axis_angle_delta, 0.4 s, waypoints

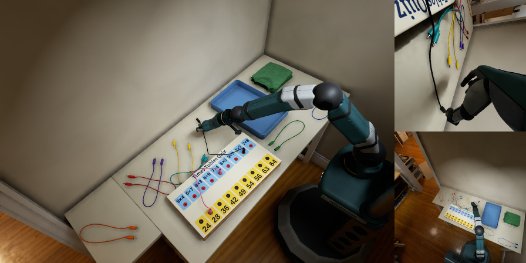R 723 239 83, 60 -30 -74, 45 89 0, 40, tips 16 7 122, 15 81 117, 6 44 74. Base. Camera 155 825 1098, 45 -41 -79, -75 -66 -8

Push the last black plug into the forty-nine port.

position: 5.9 -2.8 0.9; rotation: -0.49 0.33 -0.80 0.1; gripper: 1.7; thumb: 0.1 1.7 -1.5; index: 0.2 -1.2 -0.9; middle: 0.0 0.0 0.0
